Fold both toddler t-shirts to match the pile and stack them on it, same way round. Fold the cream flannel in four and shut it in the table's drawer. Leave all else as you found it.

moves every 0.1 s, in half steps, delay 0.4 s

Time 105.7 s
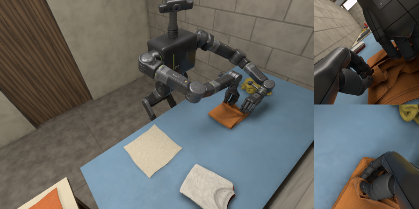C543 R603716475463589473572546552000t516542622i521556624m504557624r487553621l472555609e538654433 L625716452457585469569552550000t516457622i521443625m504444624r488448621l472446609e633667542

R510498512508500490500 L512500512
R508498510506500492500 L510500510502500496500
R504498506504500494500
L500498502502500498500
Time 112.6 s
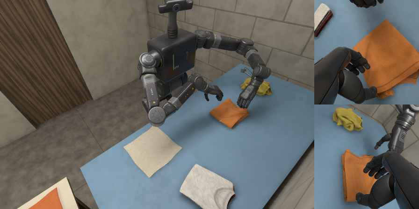C543 R570693459514599505598485512047t515516624i521578626m504578625r487578622l472580610e478667403 L622704457514598511578482559041t515481624i521425625m504425625r487424622l472422609e640647539

R428486442498516506500 L455496481
R432488440500514506500 L455496481498498502500
R451490454500512504500 L459496483
L474498491
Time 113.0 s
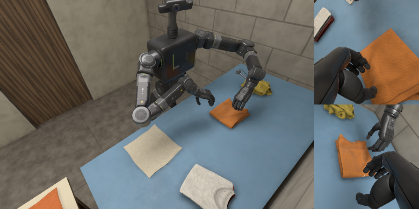C543 R555690447511599503599489500047t515516624i521578626m504578625r487578622l472580610e459661401 L612703453513599510578483560041t515481624i521425625m504425625r487424622l472422609e640649535

R496498496
hold
hold
hold
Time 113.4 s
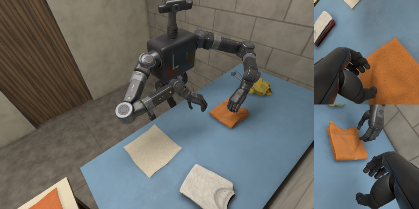C543 R543688437509600502599492491047t515516624i521578626m504578625r487578622l472580610e445654403 L604703449513599510578484560041t515481624i521425625m504425625r487424622l472422609e639650531

hold
hold
R502498502 L500500502
hold
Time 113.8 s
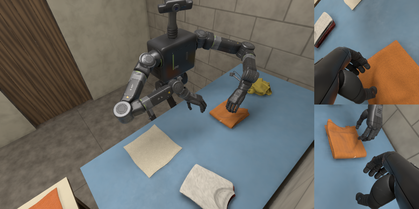C543 R543688437508600502599492491047t515516624i521578626m504578625r487578622l472580610e445654403 L604703449512599510578484560041t515481624i521425625m504425625r487424622l472422609e639650531

hold
L500498502
R498500502
hold
R494498498 L496498500
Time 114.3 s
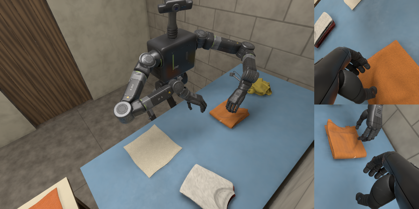C543 R543688437508600502599492491047t515516624i521578626m504578625r487578622l472580610e445654402 L604703449512599510578484560041t515481624i521425625m504425625r487424622l472422609e639650531

R490496488500502502500 L488498496
R481494479500504502500 L478500495
R475494469500506502500 L472500493
R469494465500508502500 L468502491
R465494459498510502500 L468504489e495502480
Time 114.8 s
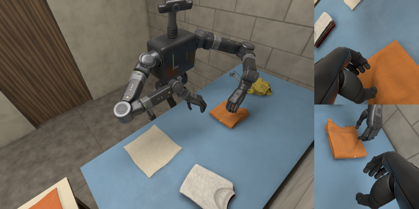C543 R542688436508600502599492491047t515516624i521578626m504578625r487578622l472580610e444653403 L603703449512599510578484561041t515481624i521425625m504425625r487424622l472422609e639650531

R463492457498510502500 L466508489e495502480
R461492453500510502500 L466508489
R458492449500510504500 L468512491
R458492447500510504500 L472514493
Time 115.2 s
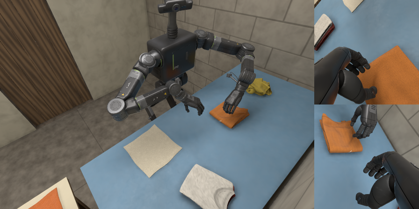C543 R537687429506600502599494485047t515516624i521578626m504578625r487578622l472580610e435648405 L597704447513599510578484560041t515481624i521425625m504425625r487424622l472422609e638651527

R458490447498510504500 L476516495498500502500
R458492449498510504500 L480518495
R458492449498512504500 L482520497
R458492449500512502500 L488520498
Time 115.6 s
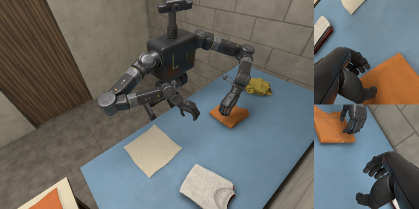C543 R528686419505600501598496479047t515516624i521578626m504578625r487578622l472580610e425641410 L591707445513599510578484560041t515481624i521425625m504425625r487424622l472422609e636652523

R458490451500510502500 L492522498
R463492455500508502500 L494524498
R467492459498508504500 L494528500
R471494461498508504500 L498526500
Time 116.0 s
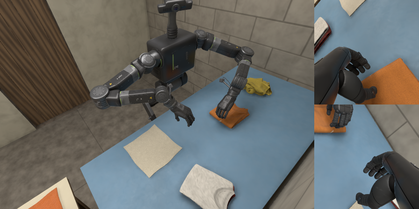C543 R520685408502600501596498471047t515516624i521578626m504578625r487578622l472580610e417634416 L587711444512599509578485561041t515481624i521425625m504425625r487424622l472422609e635655522

R473494467500508502500 L500524500
R477494473500506502500 L500520502
R485496482 L500516502
R494496492
